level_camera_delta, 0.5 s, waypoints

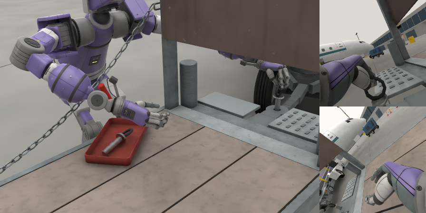R -23 590 1234, 79 26 56, 51 23 -83, 46, tips 15 16 124, 21 77 125, 4 77 125, -12 78 122. L 500 661 1575, 24 79 -57, -61 58 54, 0, tips 14 -41 124, 21 -50 126, 4 -51 124, -13 -47 122. Camera 1280, -2 42 91, 100 5 0

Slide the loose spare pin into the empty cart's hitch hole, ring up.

R500500500500500500501t500500500i500500500m500500500r500500500 L500553502500500500500t504487495i500506498m500500500r500500500
